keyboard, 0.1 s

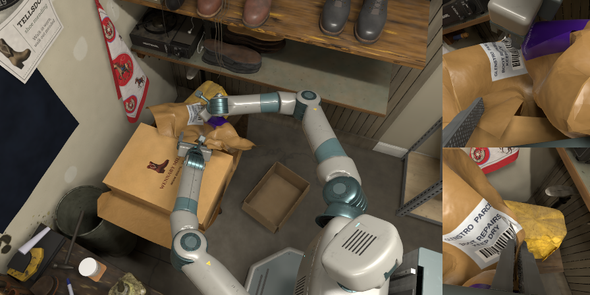R -99 1192 880, -28 79 55, 69 -24 68, 7. L -135 1195 724, -6 58 81, 97 23 -10, 109. Camera 2000, -2 87 49, 100 2 0

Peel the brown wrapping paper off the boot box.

R> x3 L> x1
